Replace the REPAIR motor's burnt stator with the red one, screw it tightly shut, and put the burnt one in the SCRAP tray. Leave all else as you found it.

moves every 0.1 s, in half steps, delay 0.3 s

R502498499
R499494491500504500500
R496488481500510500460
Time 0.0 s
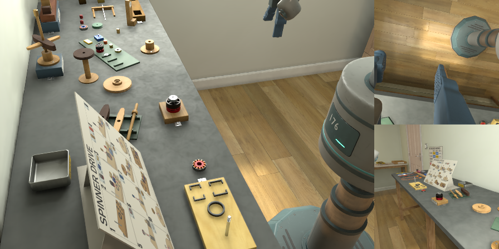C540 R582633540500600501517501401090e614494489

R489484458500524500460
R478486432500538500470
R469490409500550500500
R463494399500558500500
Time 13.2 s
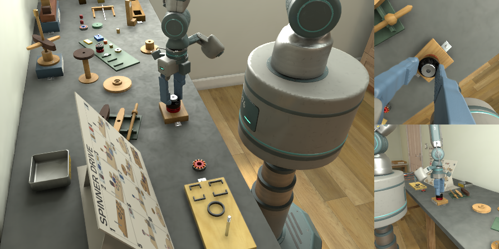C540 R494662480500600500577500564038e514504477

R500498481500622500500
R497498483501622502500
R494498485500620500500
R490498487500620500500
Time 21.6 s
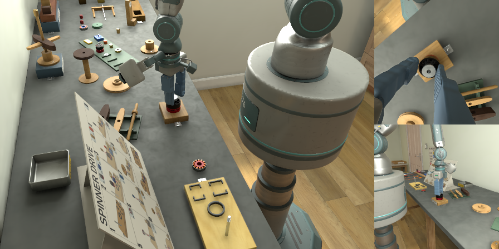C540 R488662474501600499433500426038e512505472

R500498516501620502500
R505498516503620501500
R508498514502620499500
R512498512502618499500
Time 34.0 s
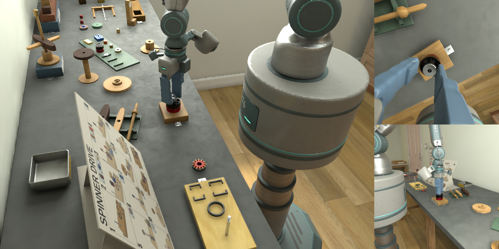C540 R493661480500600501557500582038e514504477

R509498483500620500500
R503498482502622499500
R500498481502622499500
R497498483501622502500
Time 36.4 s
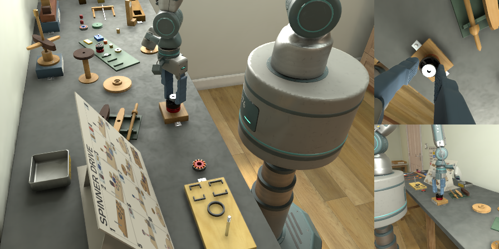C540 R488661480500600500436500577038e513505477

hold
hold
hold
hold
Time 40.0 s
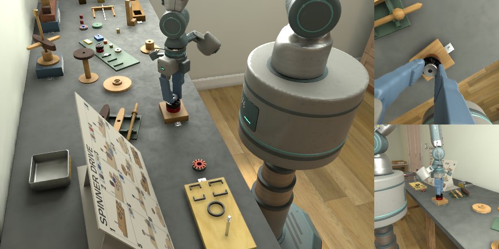C540 R493661480501600500557500582027e514504477

hold
R502490499
R502484499
R502478499
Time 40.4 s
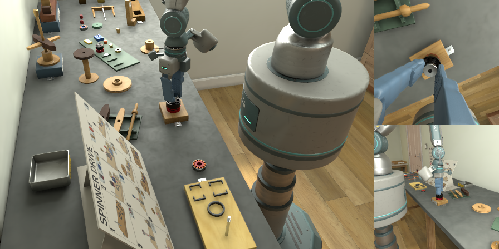C540 R493660480500600500551500586027e515503477

R502478499500502500500
R496478505500512500500
R489480516500526500500
R473484532500550500500
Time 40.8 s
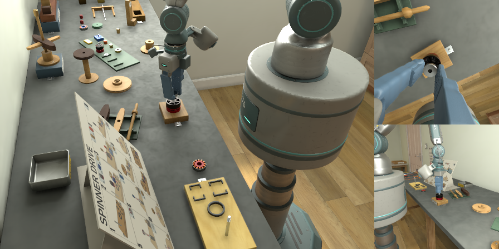C540 R493657480500600500551500586027e517501477

R459488545500572500500
R450494553500588500500
R446500558500596500500
R444510559502598499500
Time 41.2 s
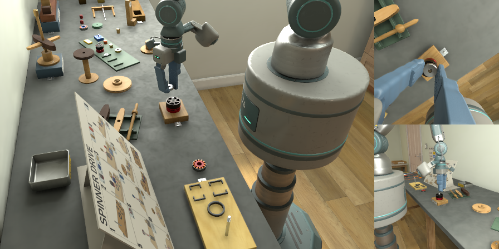C540 R489654485500600500571500570027e520499478

R444522554503594501500
R452544545503578501500
R466562532501558502500
R481572518501534502500
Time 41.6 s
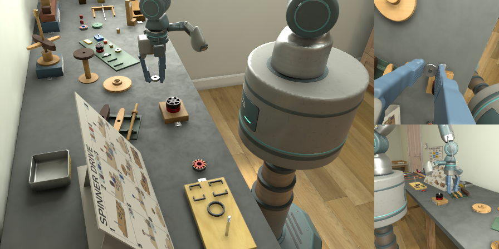C540 R477655497501600500599499510027e516503485

R492572507501516502500
R500554500
R503534498
R502516499
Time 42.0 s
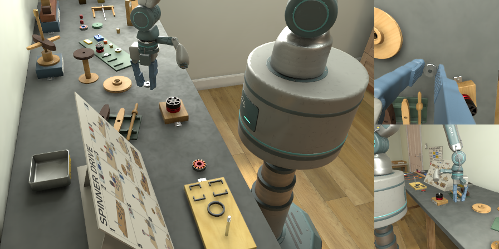C540 R470668503501600500597499474027e507515491

R502512499501500502513
R502506499
hold
hold
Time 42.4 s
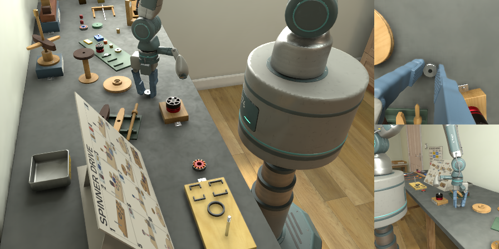C540 R471675503501600500596499473027e502522493

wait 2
R505490497
R507476496
R509442492500500500500
R515416486500502500522
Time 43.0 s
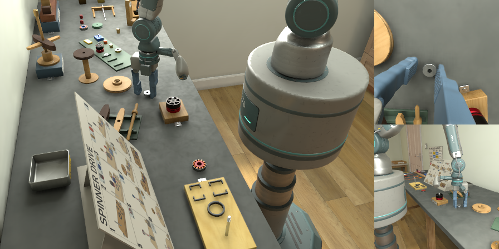C540 R470676503500600500596500473040e502522493

R532408467500508500500
R552420443500514500500
R569448424500520500500
R577474415499522498500
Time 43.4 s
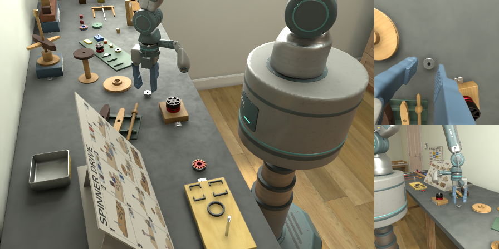C540 R472666502500600500596500472040e507514490

R580496411499522498500
R576504416499522498500
R559510435500516500500
R538512459499510498500
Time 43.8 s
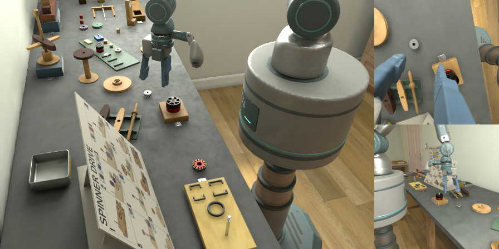C540 R484655488500600501592501461062e518501481

R518508483
R506502494497502499500
hold
hold
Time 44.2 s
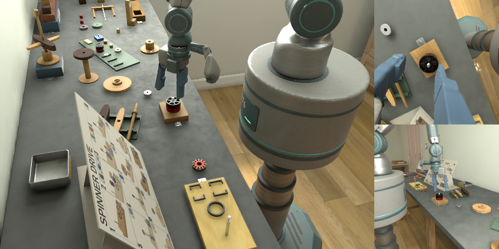C540 R496657475500600501587501450062e518500472

R502510499
R502522499
R503536501
R500540500
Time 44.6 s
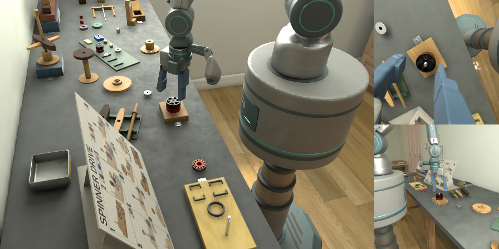C540 R496657474500600500586500449062e518500472

R499534503
R498520501
hold
hold
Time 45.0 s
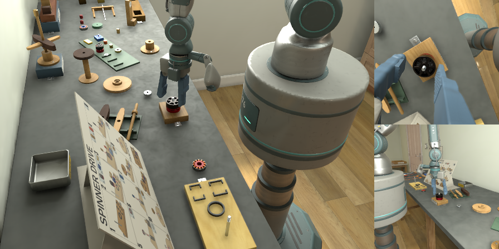C540 R496664474500600500586499449062e512506473

hold
R500498500501500502460
R500498500501500502460
R503498501500500500460
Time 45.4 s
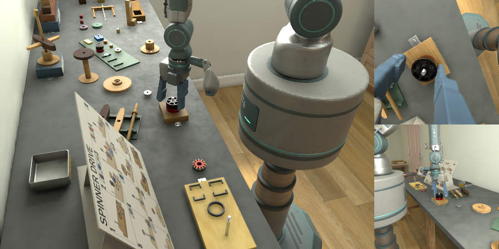C540 R496667474500600500586500449062e509508473

hold
R502498499500500500460
R502498499500500500490
R502498499500500500490
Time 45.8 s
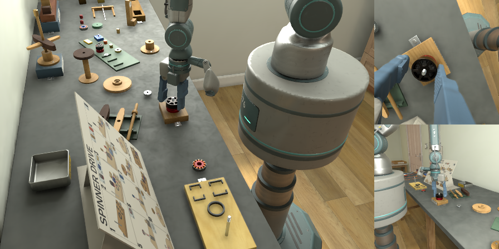C540 R496667474500600500586500449048e509508473

R502498499500500500490
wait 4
R503486501
R503472501
R502458499
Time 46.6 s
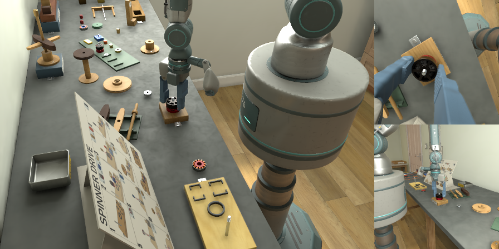C540 R496667474500600500586500449047e509508473

R503454501
R500456519500504500500
R494464541500508500500
R486478571500512500500
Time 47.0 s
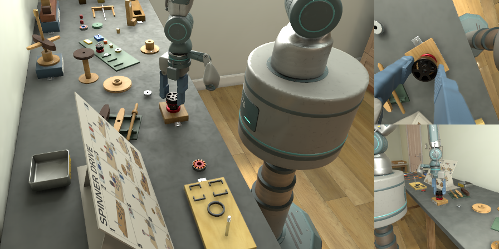C540 R496661474500600500586500449047e513504473

R482490592500516500500
R480496603502518499500
R481498605502518499500
R480506603503518501500
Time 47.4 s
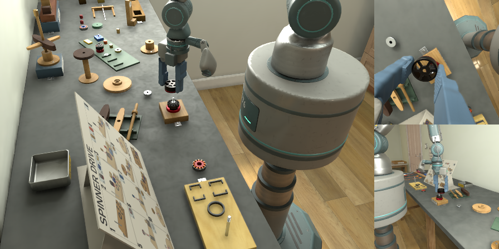C540 R494655485500600499583500444047e520499478

R482516599503518501500
R483536582503516501500
R488556563503512501500
R494570534
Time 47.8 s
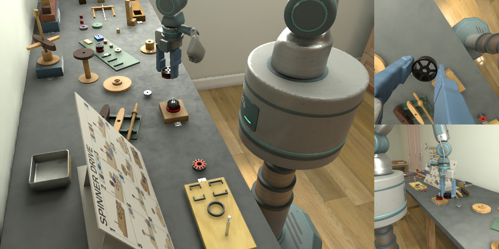C540 R490656506500600499575499434047e521502492

R499570514
R501552502
R502532499
R502518499
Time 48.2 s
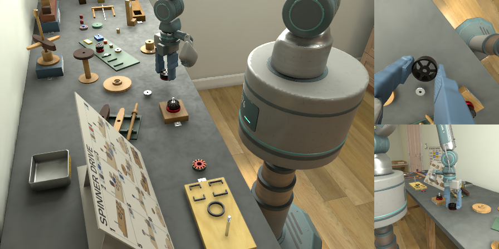C540 R487668517500600500570499429047e515511503

R502512499500502500513
R502506499
R503502498500500500500
hold
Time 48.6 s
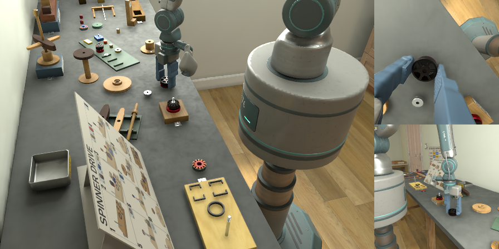C540 R487675518500600500570500429047e510518505

hold
R501496497
hold
hold
hold
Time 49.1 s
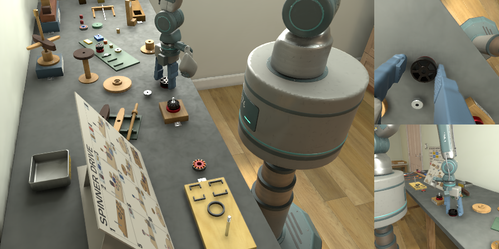C540 R487676518500600500570500429060e509519506

R505488497
R506476494
R505448492
R505426488500504500500
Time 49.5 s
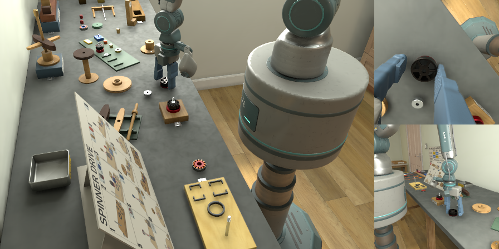C540 R487675518500600500570500429060e509519506

R507414465500512500500
R509422437500520500493
R511446410500528500500
R514472394500534500500
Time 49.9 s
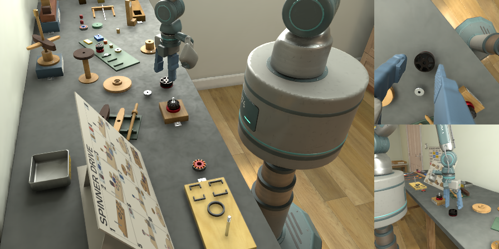C540 R488664516500600500569500427060e514512502

R513490388500538500500
R514498387500538500500
R514502390498536501500
R513506400498532501500
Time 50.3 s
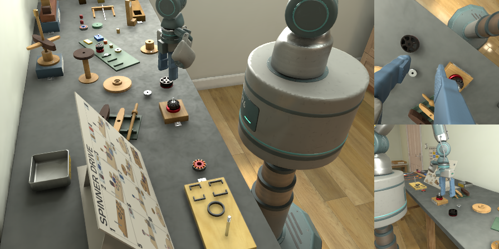C540 R490655500500600501555501416053e520501489

R507510426497524499500
R506514455497516499500
R504510479
hold
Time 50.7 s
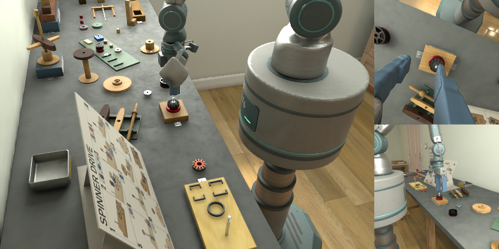C540 R492656476500600501530501405053e519500474

hold
R500498500500500500500
R500498500
hold
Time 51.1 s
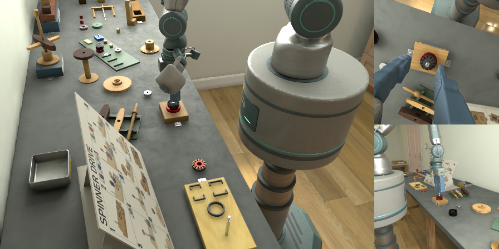C540 R492657472500600500525500403053e517501470

R503500501
R504510500500498500500
R503522498
R502536499500496500500
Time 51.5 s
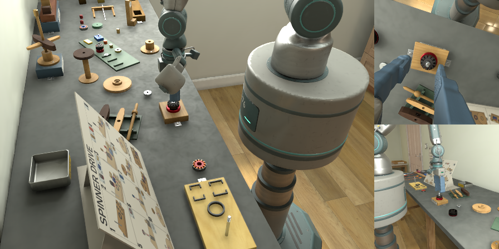C540 R492657472500600500525500403053e517501470

R503542501
R502536503
R500520504
R499508503
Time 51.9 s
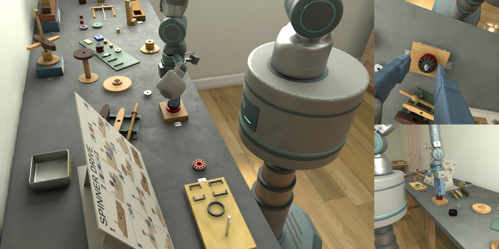C540 R492663472501600500527500404053e513505471

hold
hold
R502498499500500500460
R502498499500500500460
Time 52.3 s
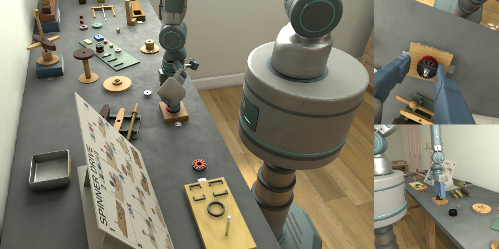C540 R492668472500600500527500404053e508509471

R503498501500500500460
R503496501501500502460
R503496501501500502490
R502496499500500500490
R502496499500500500490
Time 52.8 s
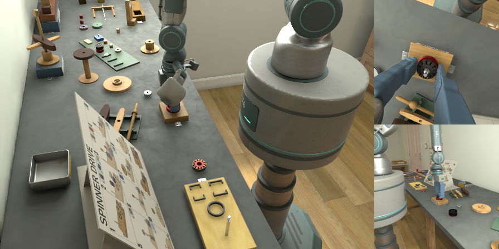C540 R492668472501600500527500404039e508509471

hold
hold
hold
hold
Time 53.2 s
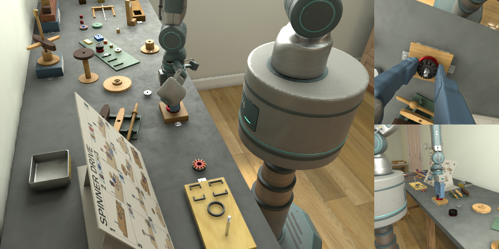C540 R492668473500600500527500404039e508509471

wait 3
R503492501
R502486503
R502478503
R502470503
R501462502
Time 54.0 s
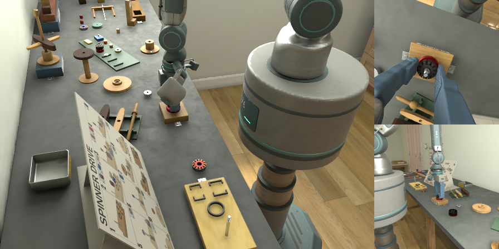C540 R492668473500600500527500404039e508509472

R501456502
R502448499
R497442499
R477434500
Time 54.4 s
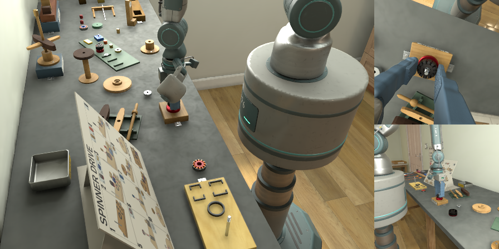C540 R492665473501600499527499404039e510508472

R453444500
R419464501
R397486503500502500500
R385500503
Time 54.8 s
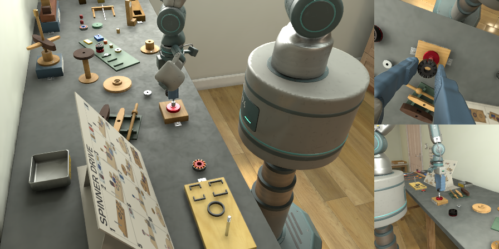C540 R489654473500600500527500404039e518500471

R384500501
R386500500
R388500499499502503500
R388502495
